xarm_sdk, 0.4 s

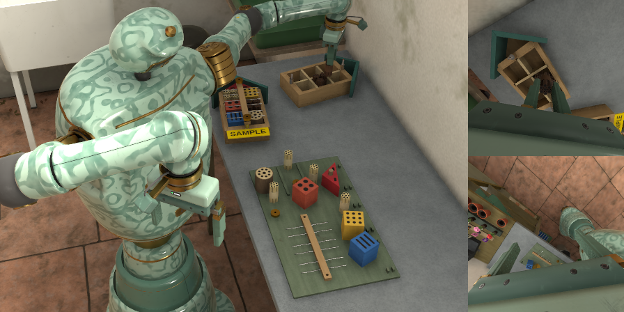R 440 -261 456, -1 0 -100, -96 -26 1, 110. L 110 761 149, -1 0 -100, 30 -95 0, 24. Base. Camera 968 -748 1262, -48 57 -67, 77 64 -2
right.set_servo_cartesian([440.0, -260.7, 456.3, 179.7, 0.2, -74.6])
right.set_gripper_position(850)
left.set_servo_cartesian([110.4, 761.4, 149.3, 179.9, 0.3, 17.8])
left.set_gripper_position(186)
base.move(0.0, 0.0, 0.0)

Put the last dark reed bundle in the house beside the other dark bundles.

right.set_servo_cartesian([440.2, -261.0, 456.0, 179.7, 0.2, -74.6])
left.set_servo_cartesian([111.3, 761.2, 144.1, 180.0, 0.2, 17.7])
left.set_gripper_position(155)
base.move(-0.1, 0.1, 0.0)
